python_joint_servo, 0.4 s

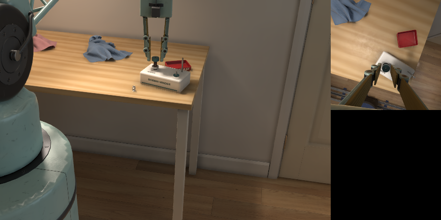R joints 4 71 54 0 54 167, 1066 -71 120, 0 0 -100, 15 -99 0, 38. Torso joints 261. Camera -498 -382 768, 86 15 -49, 18 -98 3
arm.servo_j([0.070, 1.243, 0.951, 0.006, 0.944, 2.915])
arm.gripper.move(0.038)
torso.move(0.261)

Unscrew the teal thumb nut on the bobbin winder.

arm.servo_j([0.069, 1.243, 0.951, 0.004, 0.947, 2.428])
arm.gripper.move(0.018)
